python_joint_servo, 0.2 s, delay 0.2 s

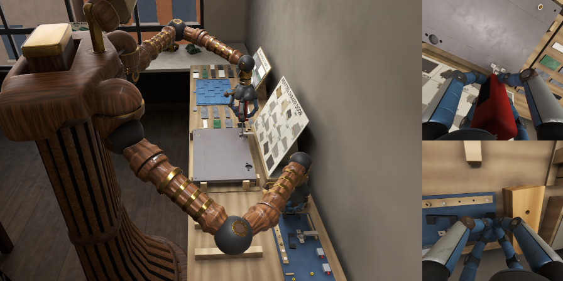R joints 53 65 -90 97 71 -85 10, 695 -230 71, 3 17 -99, 83 55 12, 7, tips 0 -13 178, 12 0 178, 2 13 178, -11 -1 177. L joints 57 100 -102 107 96 -75 20, 656 314 219, 0 -1 -100, -88 48 0, 35, tips 0 30 177, 29 -3 176, 0 -25 176, -26 0 176. Torso joints 400. Base. Camera 181 -1121 1097, 17 80 -57, 98 -21 -1
right.servo_j([0.920, 1.135, -1.575, 1.700, 1.235, -1.482, 0.176])
right.gripper.move(0.007)
right.move_thumb(0.000, -0.013, 0.178)
right.move_index(0.012, 0.000, 0.178)
right.move_middle(0.002, 0.013, 0.178)
right.move_ring(-0.011, -0.001, 0.177)
left.servo_j([0.994, 1.742, -1.788, 1.875, 1.680, -1.305, 0.348])
left.gripper.move(0.035)
left.move_thumb(0.000, 0.030, 0.177)
left.move_index(0.029, -0.003, 0.176)
left.move_middle(0.000, -0.025, 0.176)
left.move_ring(-0.026, 0.000, 0.176)
torso.move(0.400)
base.move(0.000, 0.000, 0.000)

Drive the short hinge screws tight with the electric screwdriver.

right.servo_j([0.920, 1.136, -1.574, 1.700, 1.236, -1.482, 0.176])
right.gripper.move(0.000)
right.move_thumb(0.000, -0.012, 0.176)
right.move_index(0.010, 0.001, 0.176)
right.move_middle(0.002, 0.011, 0.176)
right.move_ring(-0.009, -0.002, 0.176)
left.servo_j([1.021, 1.754, -1.764, 1.846, 1.708, -1.340, 0.087])
left.gripper.move(0.021)
left.move_thumb(0.000, 0.005, 0.162)
left.move_index(-0.005, -0.002, 0.155)
left.move_middle(0.001, 0.006, 0.156)
left.move_ring(0.007, 0.000, 0.155)
